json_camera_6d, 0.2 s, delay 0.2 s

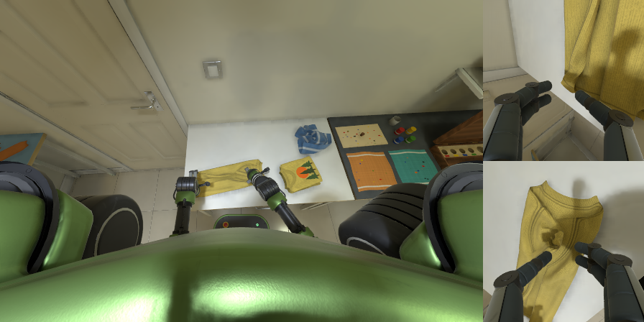R 57 93 913, -7 11 99, 59 81 -5, 34, tips 0 -26 145, 12 25 146, -12 25 147. L -261 93 914, -16 -34 93, 7 93 35, 35, tips 0 26 145, 12 -26 146, -12 -26 146. Base. Head 0 66. Camera 1725, 0 -41 -91
{"right": {"position": [0.057, 0.093, 0.913], "rotation": [0.805, -0.580, 0.126, 0.589, 0.807, -0.048], "gripper": 0.034, "thumb": [0.000, -0.026, 0.145], "index": [0.012, 0.025, 0.146], "middle": [-0.012, 0.025, 0.147]}, "left": {"position": [-0.261, 0.093, 0.914], "rotation": [0.984, -0.122, 0.129, 0.070, 0.934, 0.351], "gripper": 0.035, "thumb": [0.000, 0.026, 0.145], "index": [0.012, -0.026, 0.146], "middle": [-0.012, -0.026, 0.146]}, "base": [0.000, 0.000, 0.000], "head": [-0.001, 1.152]}

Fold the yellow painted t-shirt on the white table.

{"right": {"position": [0.061, 0.095, 0.885], "rotation": [0.805, -0.580, 0.126, 0.589, 0.807, -0.049], "gripper": 0.034, "thumb": [0.000, -0.026, 0.145], "index": [0.012, 0.025, 0.146], "middle": [-0.012, 0.026, 0.146]}, "left": {"position": [-0.257, 0.100, 0.884], "rotation": [0.984, -0.121, 0.129, 0.069, 0.934, 0.352], "gripper": 0.035, "thumb": [0.000, 0.026, 0.145], "index": [0.012, -0.026, 0.147], "middle": [-0.012, -0.026, 0.146]}, "base": [0.000, 0.000, 0.000], "head": [-0.001, 1.152]}
